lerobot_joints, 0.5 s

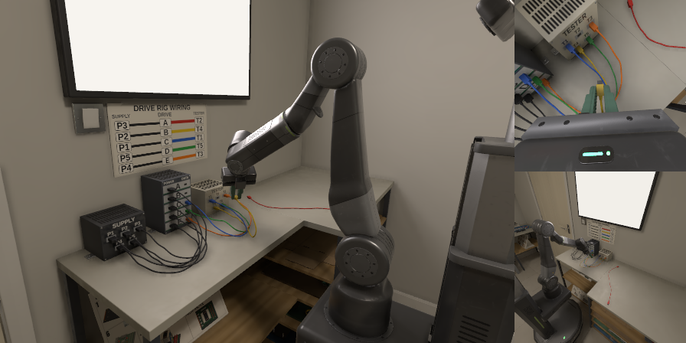R joints -5 20 104 -33 39 67, 538 -93 123, 38 -32 -87, -63 -78 1, 13. Torso joints 330. Base. Camera -85 652 459, 56 -79 -25, -81 -59 2
{"j1.pos": -4.7, "j2.pos": 20.0, "j3.pos": 104.1, "j4.pos": -33.5, "j5.pos": 39.0, "j6.pos": 66.9, "grip.pos": 12, "t1.pos": 330.5, "forward.pos": 0.0, "left.pos": 0.0, "turn_left.pos": 0.0}

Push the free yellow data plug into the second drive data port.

{"j1.pos": -9.7, "j2.pos": 24.5, "j3.pos": 91.1, "j4.pos": -15.8, "j5.pos": 37.1, "j6.pos": 29.0, "grip.pos": 0, "t1.pos": 330.4, "forward.pos": -0.1, "left.pos": 0.0, "turn_left.pos": 0.0}
